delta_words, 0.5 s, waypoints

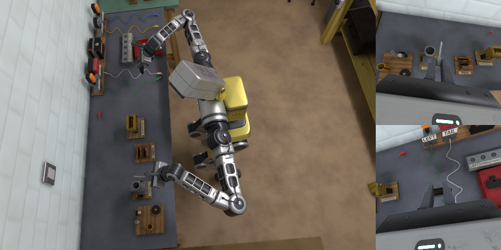R -392 1314 939, -61 79 -4, -7 0 100, 21. L -304 1301 294, -73 68 7, 10 0 100, 13. Base. Camera 1505, -8 92 39, 100 9 0

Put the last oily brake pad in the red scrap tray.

R right 29 down 22 away 192 tipaway 1 tipright 7 close 21 L right 0 tipaway 0 close 12 B500500500
